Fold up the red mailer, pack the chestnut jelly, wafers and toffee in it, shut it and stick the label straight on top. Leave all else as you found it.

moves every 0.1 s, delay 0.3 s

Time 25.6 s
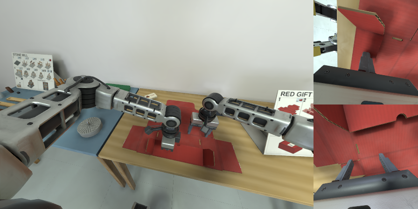C541 R555621330496600501402496521076e598553273 L512622311499600500521500598000e444547318

R518517510
R506516504e497503501
R501510501
R500505500
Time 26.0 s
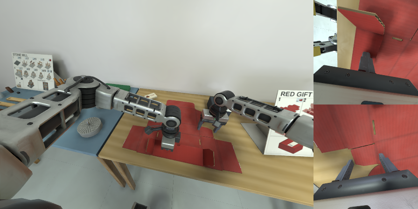C541 R570624338496600500402496521076e599554272 L512622311499600500521500598000e444547318

hold
R500505500500500500496
hold
hold
R501505500499501500496
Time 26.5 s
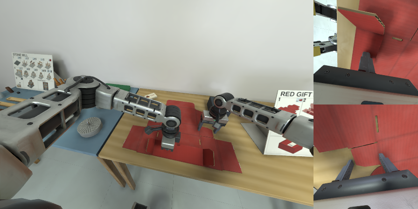C540 R570626338497600501402497521076e598554273 L512622311499600500521500598000e444547318

hold
R501505500500500500496
R501505500500500500500
R500505500500500500496
